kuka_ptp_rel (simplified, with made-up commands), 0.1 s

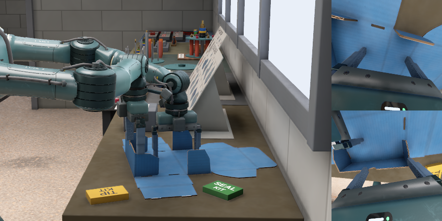R joints 84 22 -88 92 -94 88 -116, 463 -46 879, 0 4 -100, 9 -100 -4, 110. L joints 86 -2 -108 37 -78 76 -52, 595 32 815, 0 0 -100, 100 -1 0, 110. Torso joints 338. Base. Camera 254 -1442 1305, 20 95 -23, 98 -21 0

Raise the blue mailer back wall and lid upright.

R: PTP_REL {A1 0.12, A2 -0.02, A3 -0.04, A4 0.22, A5 -0.10, A6 0.12, A7 0.35}
R: GRIP(110.0)
L: PTP_REL {A1 0.89, A2 0.47, A3 0.25, A4 0.99, A5 0.19, A6 0.59, A7 0.56}
L: GRIP(110.0)
